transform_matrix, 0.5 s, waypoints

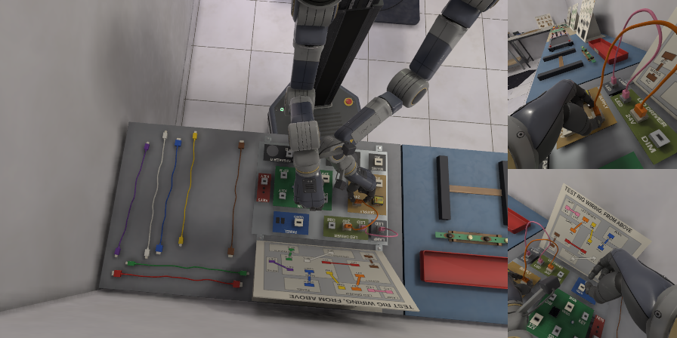R 530 -238 235, 3 21 -98, 99 -11 1, 0, tips 16 35 122, 16 56 122, 7 43 72, -10 41 65, -21 39 58. L 525 -61 51, 46 -1 -89, -25 -96 -12, 12, tips 18 -28 124, 16 -64 126, 7 -45 63, -10 -43 56, -22 -42 51. Base. Camera 662 -440 1206, -24 4 -97, 12 99 1
right matrix: 0.106 0.994 0.030 0.530 0.971 -0.110 0.214 -0.238 0.216 0.007 -0.976 0.235; gripper: 0.000; thumb: 0.016 0.035 0.122; index: 0.016 0.056 0.122; middle: 0.007 0.043 0.072; ring: -0.010 0.041 0.065; little: -0.021 0.039 0.058
left matrix: 0.852 -0.246 0.462 0.525 -0.274 -0.962 -0.008 -0.061 0.446 -0.120 -0.887 0.051; gripper: 0.012; thumb: 0.018 -0.028 0.124; index: 0.016 -0.064 0.126; middle: 0.007 -0.045 0.063; ring: -0.010 -0.043 0.056; little: -0.022 -0.042 0.051
base: 0.000 0.000 0.000

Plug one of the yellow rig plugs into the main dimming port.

right matrix: 0.095 0.995 0.025 0.528 0.970 -0.098 0.222 -0.236 0.224 0.003 -0.975 0.233; gripper: 0.017; thumb: 0.015 0.024 0.125; index: 0.015 0.069 0.126; middle: 0.006 0.043 0.074; ring: -0.010 0.040 0.067; little: -0.021 0.039 0.059
left matrix: 0.797 -0.440 0.414 0.526 -0.487 -0.873 0.011 -0.060 0.357 -0.210 -0.910 0.185; gripper: 0.018; thumb: 0.016 -0.024 0.125; index: 0.015 -0.069 0.125; middle: 0.006 -0.044 0.073; ring: -0.010 -0.041 0.064; little: -0.021 -0.039 0.058
